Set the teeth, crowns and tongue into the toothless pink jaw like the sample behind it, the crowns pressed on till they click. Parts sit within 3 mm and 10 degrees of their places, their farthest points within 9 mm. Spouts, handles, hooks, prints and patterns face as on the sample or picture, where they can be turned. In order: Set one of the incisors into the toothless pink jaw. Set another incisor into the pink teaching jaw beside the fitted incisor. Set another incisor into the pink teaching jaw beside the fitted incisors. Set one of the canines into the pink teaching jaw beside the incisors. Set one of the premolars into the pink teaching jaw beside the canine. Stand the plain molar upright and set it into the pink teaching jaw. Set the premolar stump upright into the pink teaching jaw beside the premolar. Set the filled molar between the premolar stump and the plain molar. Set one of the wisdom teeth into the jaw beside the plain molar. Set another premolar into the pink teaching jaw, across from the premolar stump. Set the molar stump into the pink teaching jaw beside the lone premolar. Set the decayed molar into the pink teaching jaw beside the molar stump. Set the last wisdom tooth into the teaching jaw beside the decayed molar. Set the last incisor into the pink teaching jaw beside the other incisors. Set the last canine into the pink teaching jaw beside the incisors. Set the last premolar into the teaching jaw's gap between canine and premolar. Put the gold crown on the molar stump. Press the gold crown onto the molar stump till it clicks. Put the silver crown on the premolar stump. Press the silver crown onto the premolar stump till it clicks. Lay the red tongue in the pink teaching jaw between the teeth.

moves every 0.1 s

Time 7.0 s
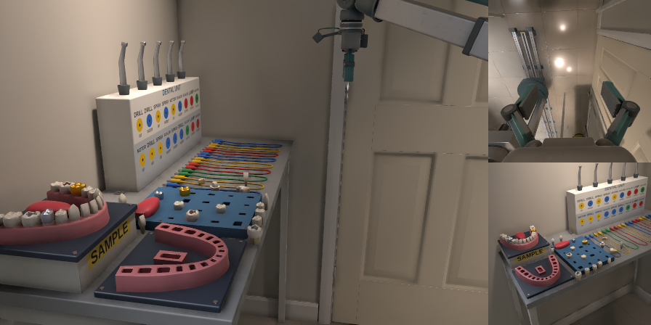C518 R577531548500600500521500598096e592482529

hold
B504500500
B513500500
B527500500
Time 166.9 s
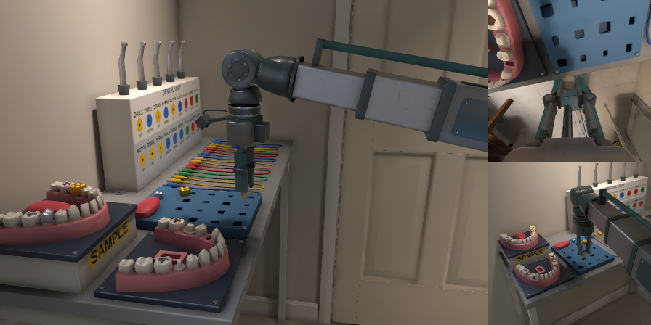C518 R498571440500600501543500590020e522519432

R459499429499526500500
R464508438500521500500
R471516451500515500500
R482521469
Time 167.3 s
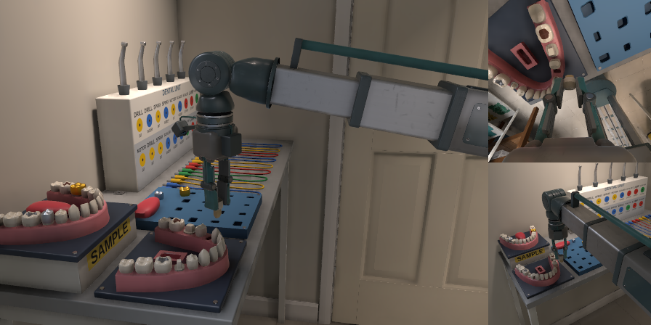C518 R486573420500600501564499577020e510520415

R490521484
R497515494
hold
hold
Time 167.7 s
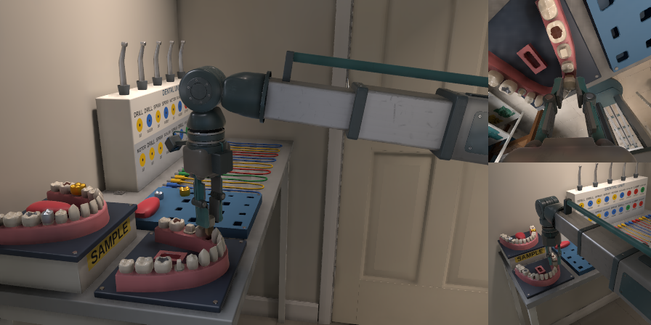C518 R484578416500600500566500575020e508524412

hold
hold
R500503500
R500507500500501500490
R500513500
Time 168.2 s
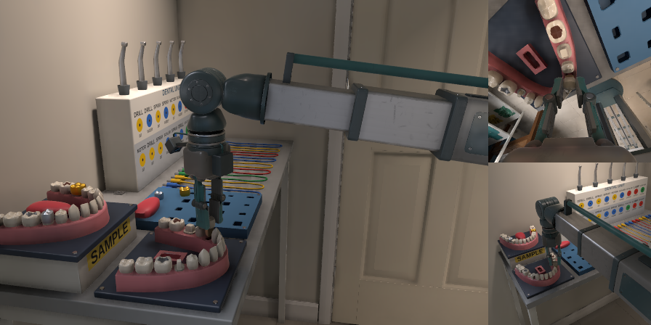C518 R484579416500600500566500575020e508525412

R500517500
R500518500
R500517500
R500513500
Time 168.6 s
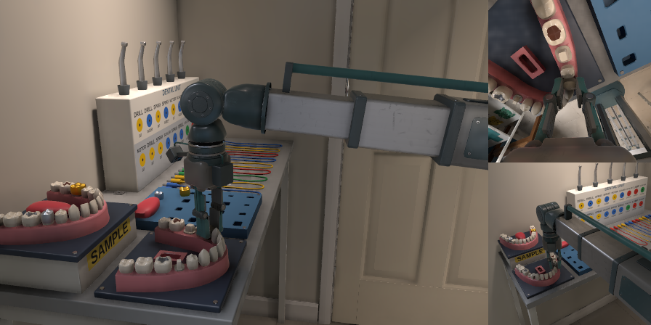C518 R484584416500600500567500575020e508529412

hold
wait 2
R500504500
R500502500500499500510
R500501500500499500508
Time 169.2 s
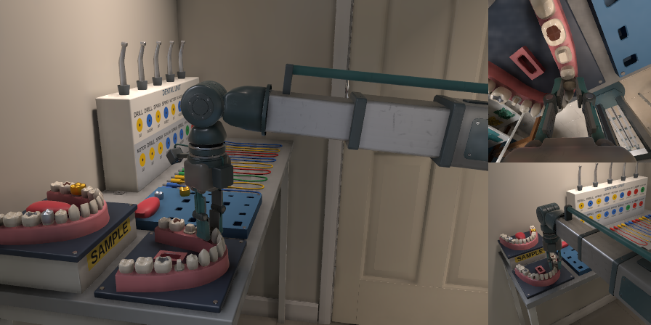C518 R484584416500600500566500575020e508529412

hold
hold
hold
hold
hold
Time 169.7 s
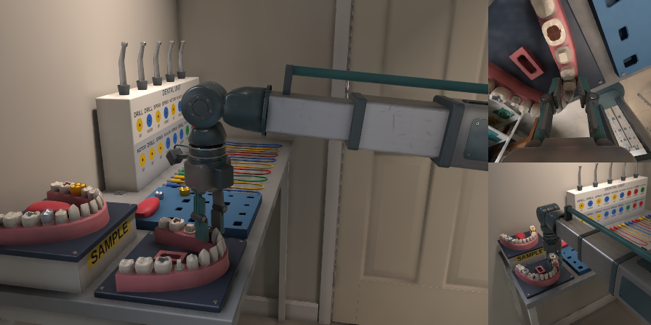C518 R484584416500600500566500575028e508530412

R500493500
R499485502
R497477510500502500500
R493474521500504500511
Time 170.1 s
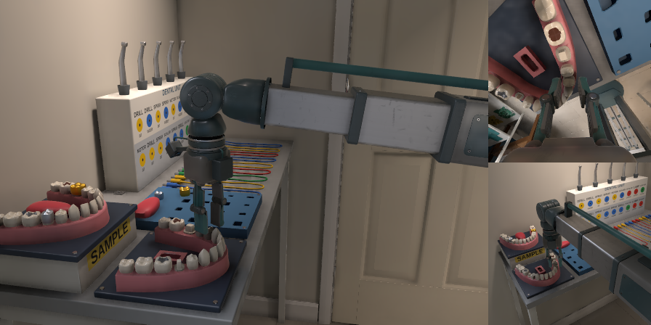C518 R483580417500600500566500575028e508527412

R487480540500509500500
R481489558500515500500
R476496573500521500500
R473499581500525500500
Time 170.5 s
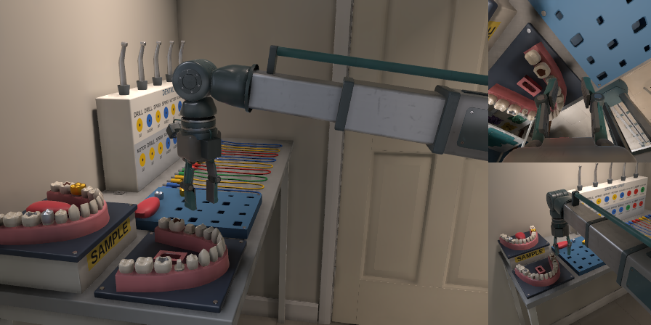C518 R478576435500600500578500563039e503522426

R473500584500526500500
R473500585500527500500
R473500585500527500500
R473501583500526500500
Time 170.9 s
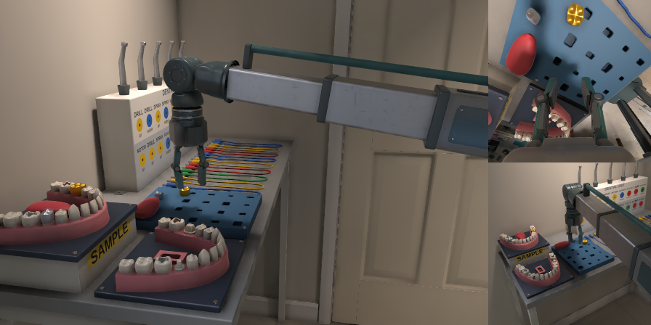C518 R470575462500600500593500538039e494522450

R476508573500521500500
R481516559501516500500
R488521539
R494522522501505500500
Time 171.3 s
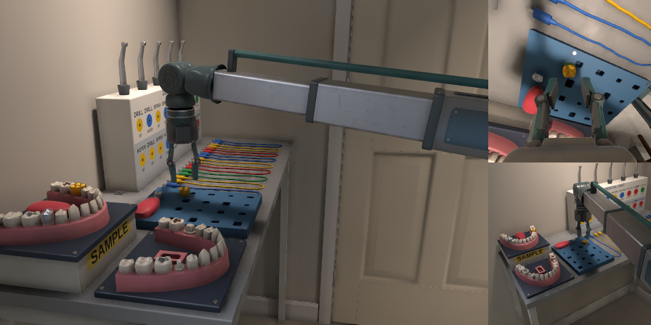C518 R464580480500600500598500521039e487525468

R498516509
hold
hold
hold
hold
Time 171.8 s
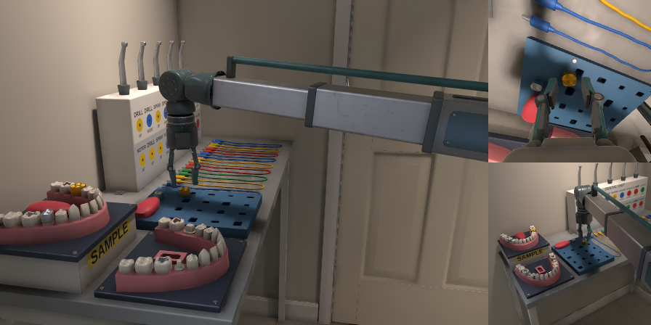C518 R464583481500600500598500520039e486528470

R499506500
R500512500
R500515500
R500514500
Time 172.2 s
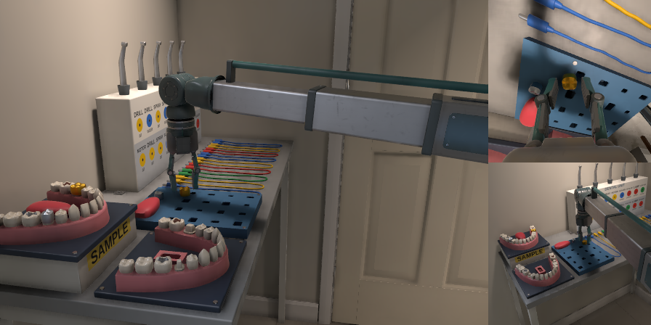C518 R464586481500600500598500520039e486531470

R500509500
hold
R500502500
R500501500500500500485
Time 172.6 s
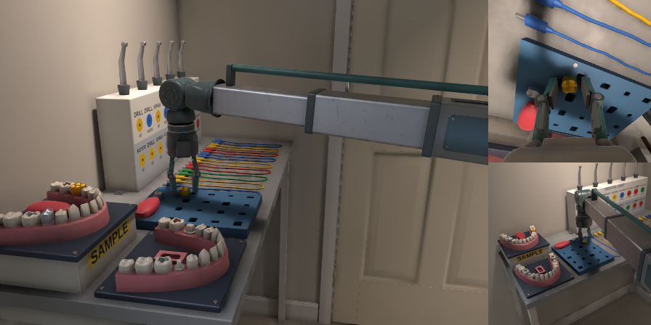C518 R464588481500600500598500520039e486533470

hold
R500500500
hold
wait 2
R500494500
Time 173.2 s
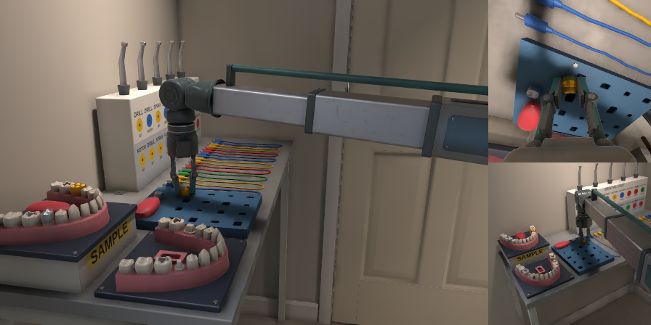C518 R464588481500600500598500520025e486533470

R500487498500499500500
R502475491500496500500
R504467480500491500500
R507466461500483500500
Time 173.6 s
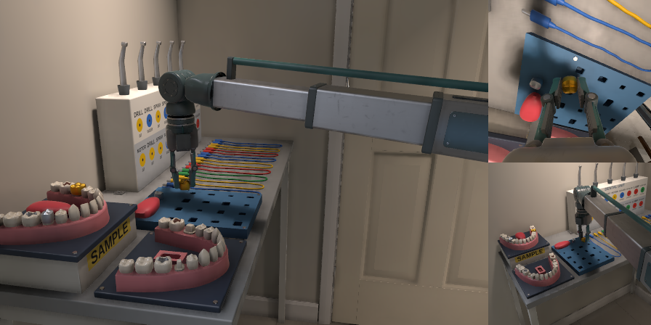C518 R464582479500600500597500524025e487528468

R510470444500474500500
R513481431500467500500
R515488425500463500500
R516495422500462500500
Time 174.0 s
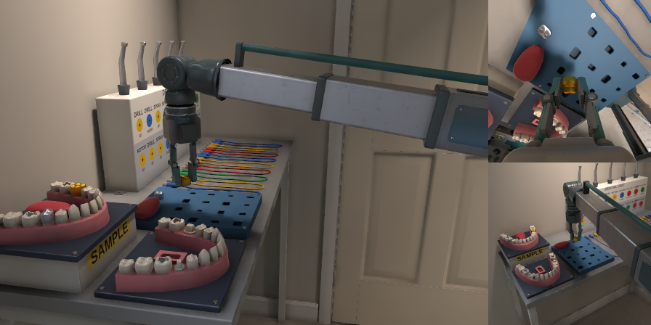C518 R467574460500600501585500552025e490521451

R515498421499462500500
R514500423499464500500
R514501426499467500500
R512504437500475500500
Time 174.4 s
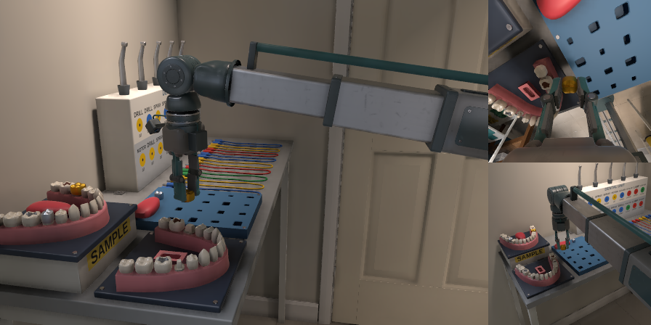C518 R471574436500600500558500581025e496521429

R510509451500484500500
R506513470
R503515484
R501512494
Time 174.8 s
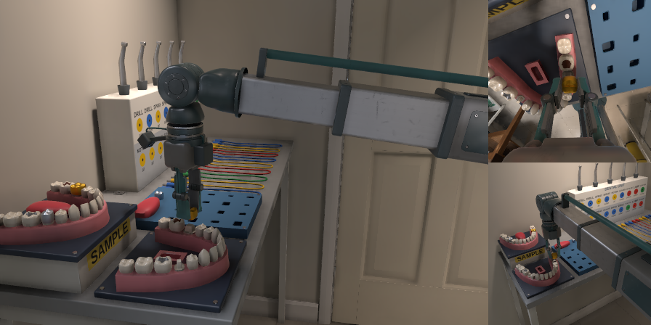C518 R474577423500600500546500589025e498524418

hold
hold
hold
hold
R500503500
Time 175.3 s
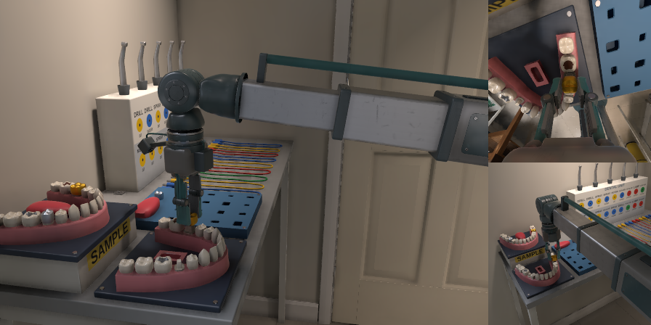C518 R474579423500600500546500589025e498525418

R499506500
R499511500
R499513500
R500510500
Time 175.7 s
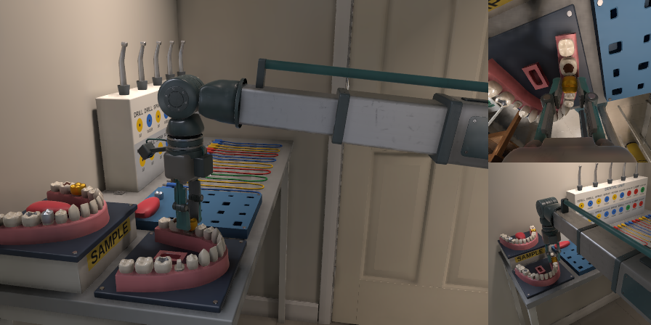C518 R474582423500600500546500589025e498527418

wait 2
R500502500
hold
R500502500500499500507
hold
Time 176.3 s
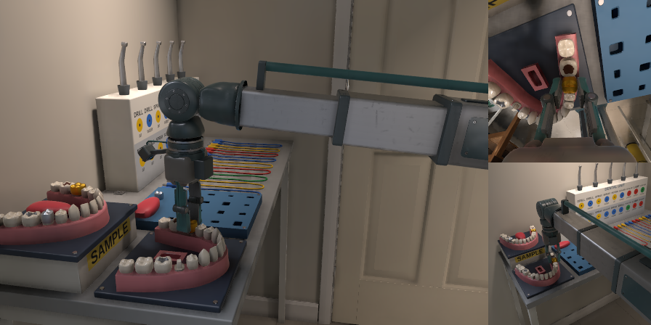C518 R474583423499600500546500589025e498528418

hold
hold
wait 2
R500498500
R500493500
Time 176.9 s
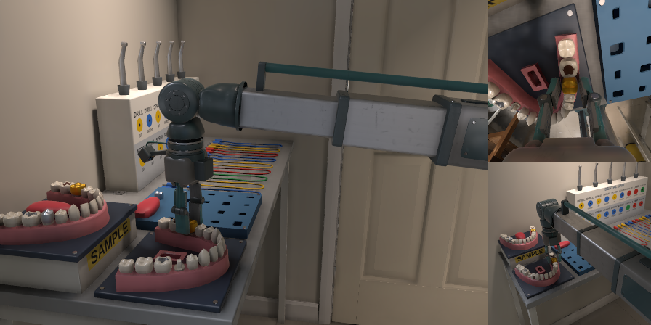C518 R474583423499600500545500589032e498529418

R500489500
R501486500
R501488500
hold
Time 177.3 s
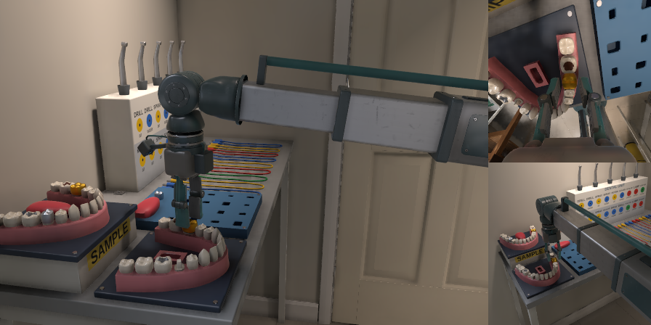C518 R474580423499600500545500589032e498526418

hold
hold
R500500500500500499468
hold
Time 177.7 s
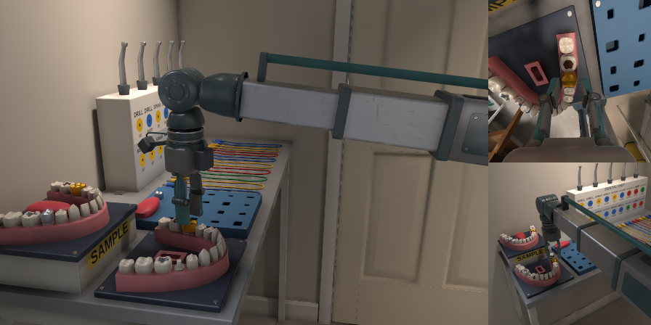C518 R474579423500600500545500589032e498525418

hold
hold
hold
hold
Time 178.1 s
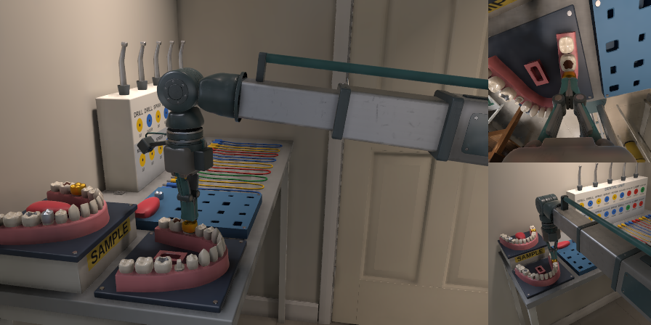C518 R474579423500600500545500589000e498525418

hold
R500503500
R500506500
R500509500
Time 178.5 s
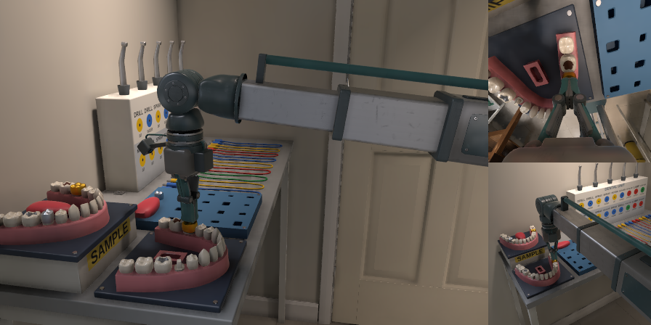C518 R474580423500600500545500589000e498525418

R500511500
R499513500
R499516500
hold
